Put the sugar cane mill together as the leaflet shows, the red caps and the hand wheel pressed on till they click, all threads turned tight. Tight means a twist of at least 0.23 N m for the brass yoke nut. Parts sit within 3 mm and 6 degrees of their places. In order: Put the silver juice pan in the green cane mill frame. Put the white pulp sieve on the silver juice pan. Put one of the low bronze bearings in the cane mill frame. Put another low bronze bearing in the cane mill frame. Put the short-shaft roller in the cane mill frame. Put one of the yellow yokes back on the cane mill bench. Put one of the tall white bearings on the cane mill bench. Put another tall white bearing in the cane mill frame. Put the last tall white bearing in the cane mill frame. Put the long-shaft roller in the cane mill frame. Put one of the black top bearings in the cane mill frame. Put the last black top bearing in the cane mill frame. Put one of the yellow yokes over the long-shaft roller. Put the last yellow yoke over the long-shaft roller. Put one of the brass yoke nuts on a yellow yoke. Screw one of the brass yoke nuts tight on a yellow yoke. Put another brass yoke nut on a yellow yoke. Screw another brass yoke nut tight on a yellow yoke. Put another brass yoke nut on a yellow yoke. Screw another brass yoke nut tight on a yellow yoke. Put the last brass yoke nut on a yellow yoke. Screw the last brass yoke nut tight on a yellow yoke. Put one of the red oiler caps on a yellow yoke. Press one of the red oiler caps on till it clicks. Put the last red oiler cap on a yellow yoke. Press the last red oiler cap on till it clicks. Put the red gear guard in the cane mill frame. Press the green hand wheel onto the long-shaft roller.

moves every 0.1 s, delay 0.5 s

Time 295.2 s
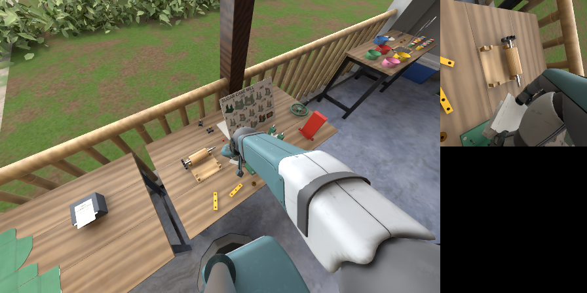C557 R519644325547588507423537552024t514519624i515571625m506545563e535537238 E568557

R501513504505516509500
R501513503505516510500
R502513503505516510500
R502514503505515510500
R502513503505515511500
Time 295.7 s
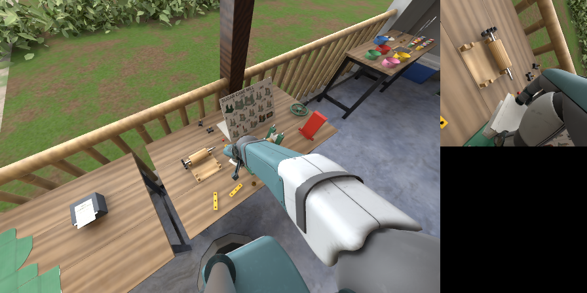C557 R519650326537593503435523572024t514519624i515571625m506545563e536537239 E568557

R502514502505515511500
R502514502505514511500
R502513503505514512500
R502514503505514512500
R503514503505514512500
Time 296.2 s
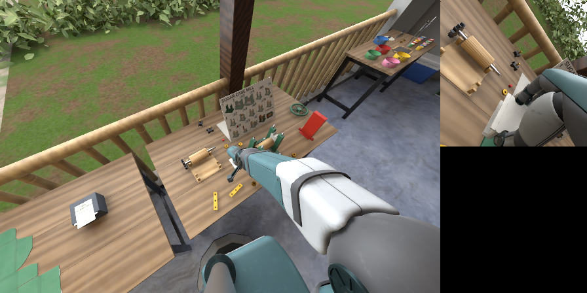C557 R519657328519598503457506590024t514519624i515571625m506545563e536539242 E568557

R503514502505513512500
R502514502505513513500
R502514502505513513500
R503514502505512513500
R503514502506512513500
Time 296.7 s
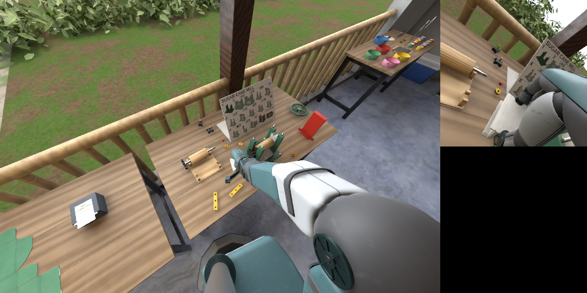C557 R519665330499600510483490598024t514519624i515571625m506545563e536542248 E568557

R502515502505512514500
R502515502505511514500
R502515502505511514500
R502515502505511515500
R502515502505510515500
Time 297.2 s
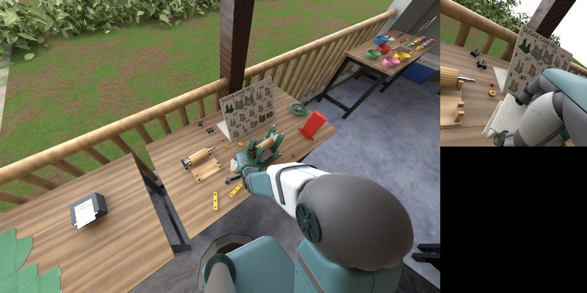C557 R519673332479595521511480597024t514519624i515571625m506545563e536548255 E568557

R502516502506510515500
R502516502506509515500
R502516502505509515500
R502515502505508516500
R502515502505508516500
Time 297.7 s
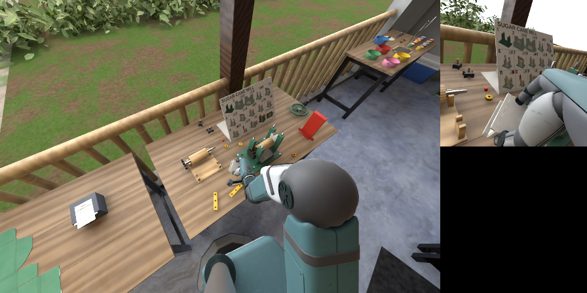C557 R519680333460584536536478591024t514519624i515571625m506545563e536557266 E568557

R502516502505507516500
R502516502505507516500
R502517502505506516500
R502516502505506516500
R502516502505505515500
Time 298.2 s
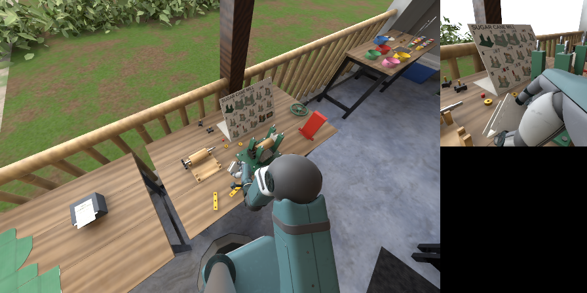C557 R520688335445566551556483581024t514519624i515571625m506545563e536571276 E568557

R501518502504504512500
R501521501502502508500
R501520500501501504500
R501518500
R501511500
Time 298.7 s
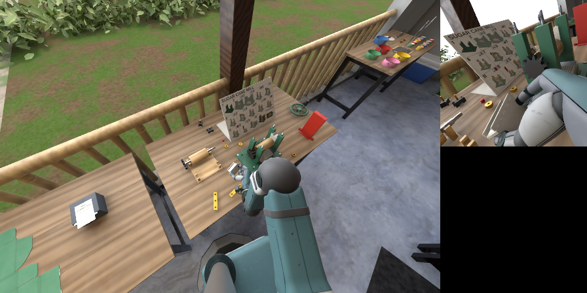C557 R520696337436543564569495573024t514519624i515571625m506545563e535588283 E568557

hold
hold
hold
R500501500
R500502500
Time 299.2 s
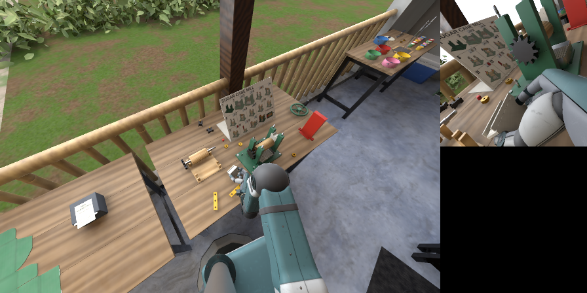C557 R520705338434534567571500570024t514519624i515571625m506545563e535602286 E568557

R500504499
R500504499
R500504500
R500504500
R500504500
R500504500
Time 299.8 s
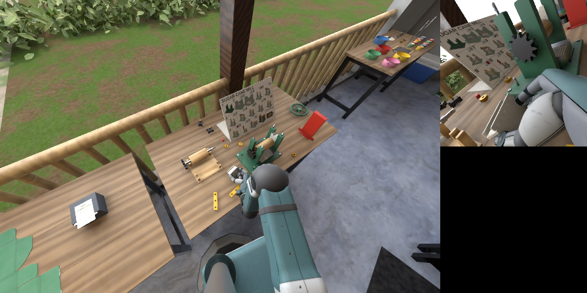C557 R520707338434534567571500570024t514519624i515571625m506545563e535604286 E568557

R500503500
hold
hold
hold
Rt499515497i503486497
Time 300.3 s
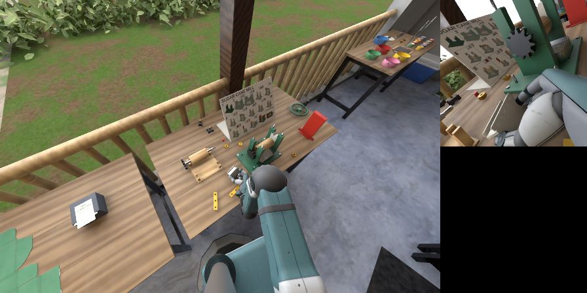C557 R520709338434534567571500571024t514519624i515571625m506545563e535606287 E568557

Rt499512498i502489498
R501501499t499509499i502491499
R502501498t499508499i501492499
R503501498t499506499i501493499
R503501498m500500501
R503501498500500500500t498505499i500494499m500500502
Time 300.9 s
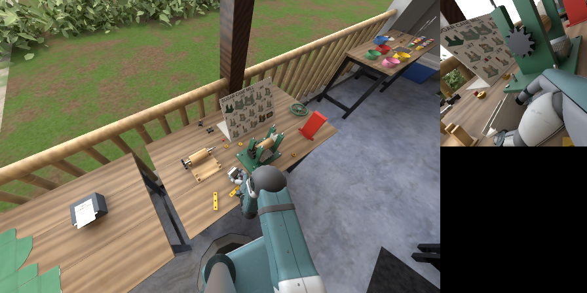C557 R520710338434534567571500571024t515519624i515572625m506545563e535607287 E568557

R503501498
R503501498500500500500m500499502
R502501498t499505500m500499502
R502501498500500500500
Ri501495499m500500502
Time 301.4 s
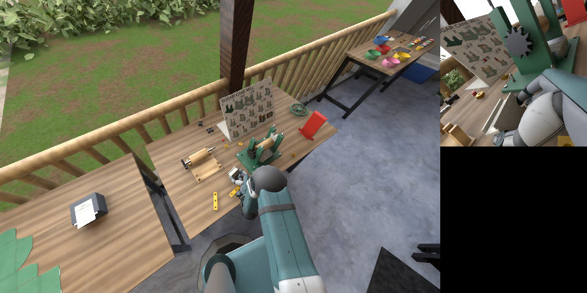C557 R521710337434534567571500570025t516518624i516572626m506545563e535607287 E568557

Rt499505499
hold
hold
Rt499502500i500498500
Rt500500501i499500500
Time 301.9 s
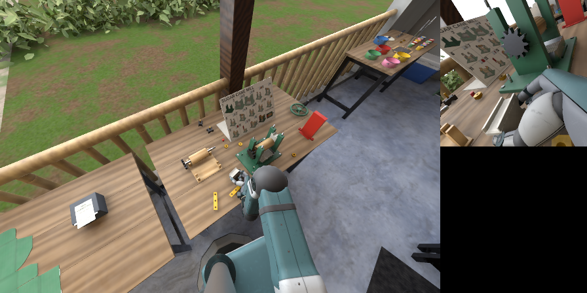C557 R522711336435534568572500570025t515517624i515572626m506544566e536608287 E568557

Rt500498500i500502500
Rt500496500i500504500
Rt500490500i501512500m500500502
Rt500482500i500519500m500500504
Rt500488500i500515500m500500505
Rm500500504
Rm500500503
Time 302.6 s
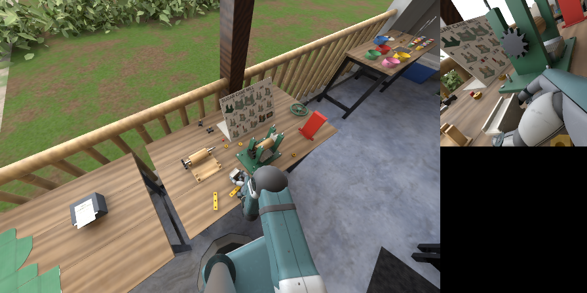C557 R522711336435534568572500570028t516516625i515574626m506544567e536608287 E568557

hold
R500495500t500501500
R500486500
R500477500499500499500
R500473500498499497500
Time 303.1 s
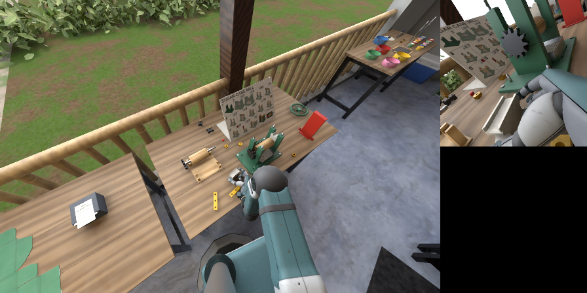C557 R522711336435534568572500570052t515501625i516592626m506544572e536608287 E568557

R500475500496498495500
R499481500493497492500
R499485501490496489500
R499486501489496489500
R499487501490495489500
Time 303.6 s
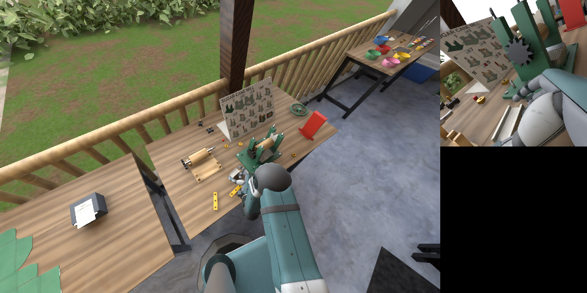C557 R522704336435536567572500570051t515501625i516592626m506544574e536602286 E568557

R499488501491495489500
R500490501492496491500
R500492501494497494500
R499495500496498497500
hold
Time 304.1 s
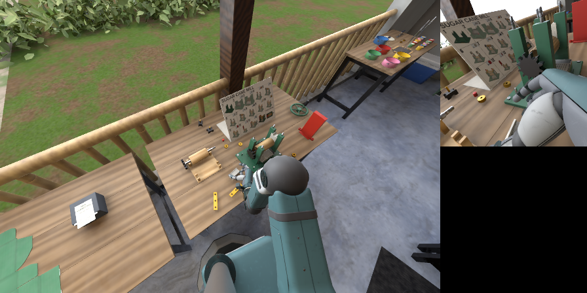C557 R522695336439556556567499574051t515501625i516592626m506544574e537583281 E568557

hold
hold
Rt500499500m500500501
Rt500497500i501504500m499501512
Rt500492500i503509500m499509533
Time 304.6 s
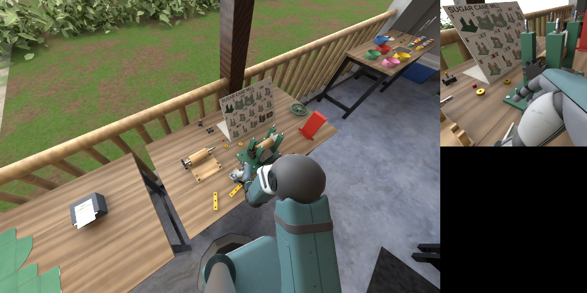C557 R522692336443568546563500578051t515501625i516592626m506544574e537571276 E568557

Rt500489499i505512499m498538547
Rt500490498i505509498m499559538
Ri502504499m499553519
Ri501502499m500527502
Rm500511499
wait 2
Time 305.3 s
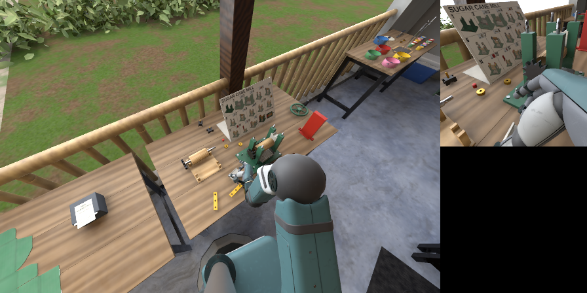C557 R522692336443568546563500578068t515494625i518602625m505552607e537571276 E568557

hold
hold
hold
R500499500499498496500t500513502i500496500m500493500
R499498500497495492500t500518502i500491500m500488500
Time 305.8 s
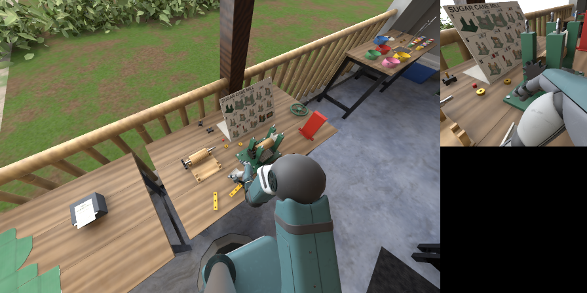C557 R522692336443568546563500578096t515488623i521602625m504605625e537571276 E568557

R499497499496492489500m500488500
R498496499496490487500t500512500i500496498m500488500
R498496499495489486500t500511500i500494499m500488500
R497496499495489486500t500511500i500490500m500488500
R497496499495488486500t500505500i500488500m500488500
R497496500495488486500t500503500i500489500m500495500
R498496499495487487500t500502500i500496500m500495500
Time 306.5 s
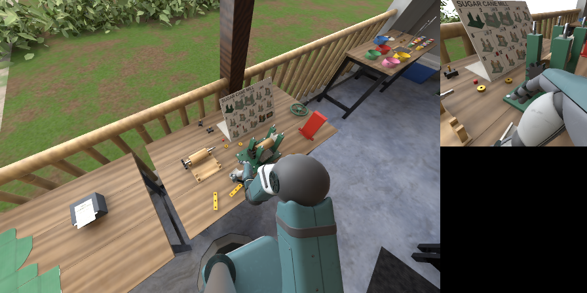C557 R522691335447575539557497582075t515503625i521592627m504596625e537568274 E568557

R497496498495487487500i500497500
R497497498496486487500i500498500
R497498499497486487500t500501500
R497499499497486487500t500504500i500497500m500498500
R497499498498485488500t500501500i501500500m499500500
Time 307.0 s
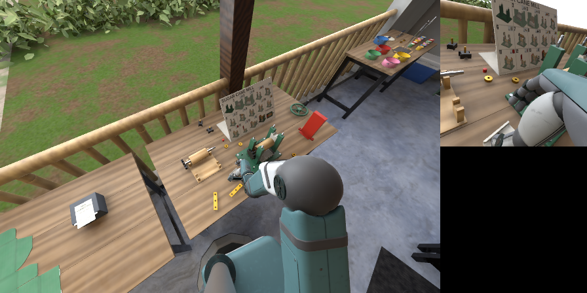C557 R521690334462590522536493593049t515515625i521580626m504579625e536562270 E568557

R496498498499485488500
R497499498500485488500i500501500m500501500
R497500497501484488500
R497500496501484488500
R496501496502484488500
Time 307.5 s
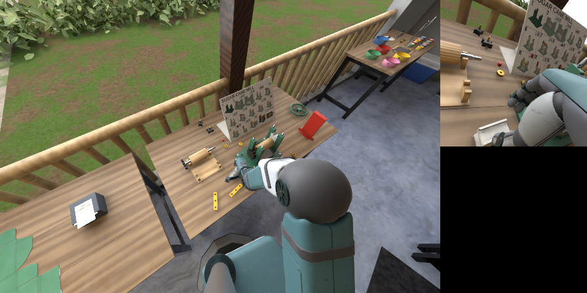C557 R521689333482598508510494599044t515517625i521576626m504576625e535559267 E568557

R496502496503485489500
R497502496504485489500
R497502497504485489500
R497502496505485489500
R497502496505485489500
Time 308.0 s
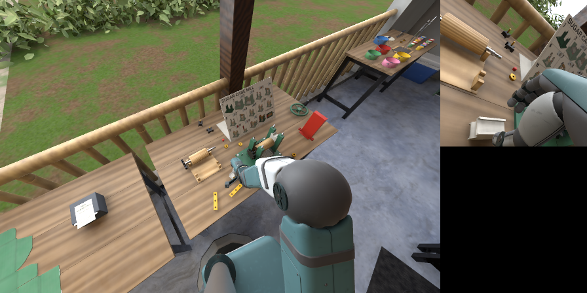C557 R520689332503600506479495598044t515517625i521576626m504577625e534557265 E568557

R498502496505485488500
R498502496504486489500
R498502497503490492500
R499501498502493495500
R499500499502496497500
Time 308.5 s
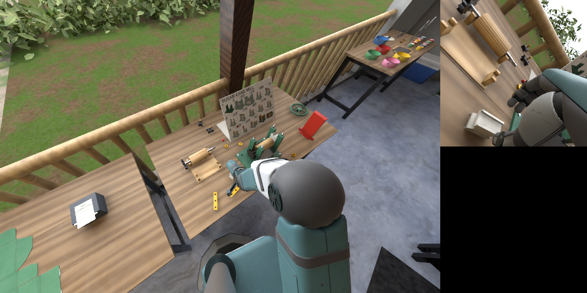C557 R519690330521596517451495587044t515517625i521576626m504577625e532558265 E568557

hold
hold
hold
R500509503501498498500
R499518506503496497500
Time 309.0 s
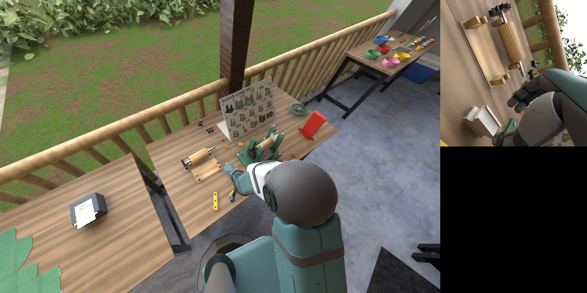C557 R518691329532590529433500574044t515517625i521576626m504577625e530559266 E568557

R498524508504495496500
R498524507504495496500
R499521504503497497500
R499518502
R500516501
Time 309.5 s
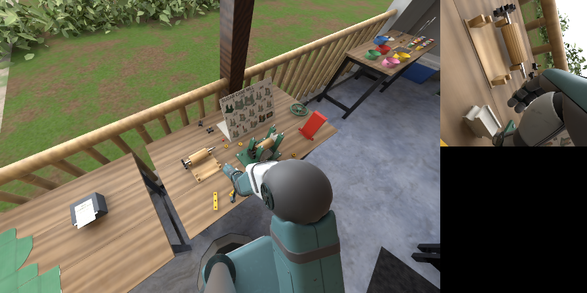C557 R518693330533589532430500572044t515517625i521576626m504577625e529560267 E568557

R500514500500500500500
R500508499
hold
hold
hold
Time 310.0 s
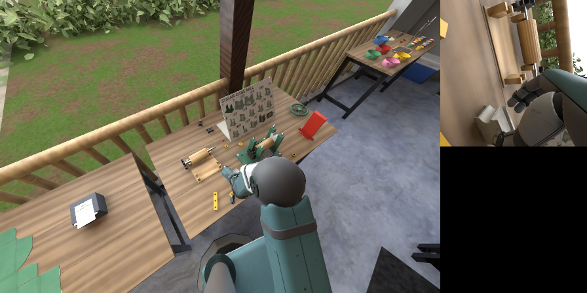C557 R518705333535585538426500568044t515517625i521576626m504577625e528571274 E568557

Rt500506500i500494500m500495500
R500500500
Ri500494500m500495500
Rt500505500i500494500m500495500
Rt500505500i500494500m500495500
Rt500505500i500494500m500495500
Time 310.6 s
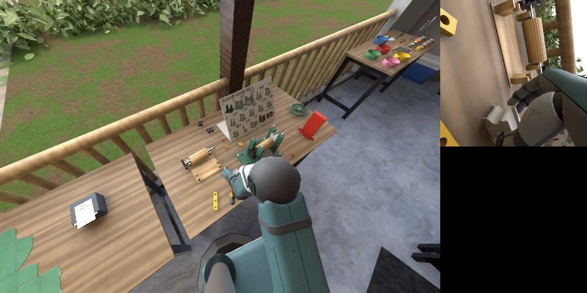C557 R518707333535585538426500568044t515518625i521576626m504577625e527575276 E568557

Rt500501500i500499500m500495500
Rm500495500
Rm500498500
Rt500510498i500492498m500499499
Rt501518495i500488497m500497498
